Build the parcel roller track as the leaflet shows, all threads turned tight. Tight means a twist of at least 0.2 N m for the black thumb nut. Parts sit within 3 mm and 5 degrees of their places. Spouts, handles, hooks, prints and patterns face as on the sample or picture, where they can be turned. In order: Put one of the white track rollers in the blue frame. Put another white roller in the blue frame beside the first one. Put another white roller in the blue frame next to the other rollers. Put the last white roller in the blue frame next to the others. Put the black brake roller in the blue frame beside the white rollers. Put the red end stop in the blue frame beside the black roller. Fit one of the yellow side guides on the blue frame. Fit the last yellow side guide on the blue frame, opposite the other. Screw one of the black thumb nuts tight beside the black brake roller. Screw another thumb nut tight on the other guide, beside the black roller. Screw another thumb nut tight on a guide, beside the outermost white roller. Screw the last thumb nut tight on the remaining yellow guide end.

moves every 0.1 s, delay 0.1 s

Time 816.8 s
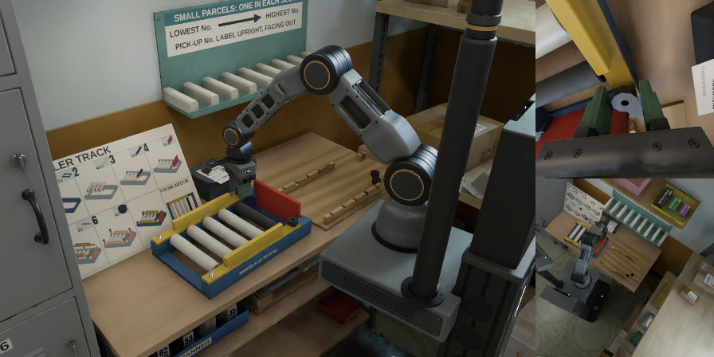C531 R481697561500600500438500578036e534591525

R500500500500445500500
R501500500500445500500
R501500500500445500500
R500499500500445500500
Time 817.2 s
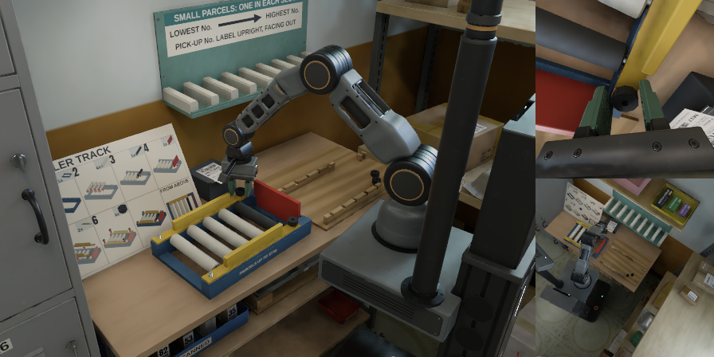C531 R481697561500600500401500511036e534591525

R500500500500447500493
R500500500500460500500
R500500500500475500500
R500500500500489500500
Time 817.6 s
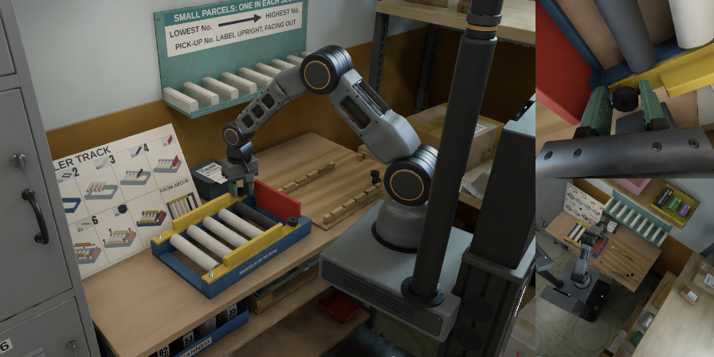C531 R481697561500600500415500448035e534591525

R500500500500497500493
hold
R500500500500500500493
R500500500500500500493
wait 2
R500500500500522500500
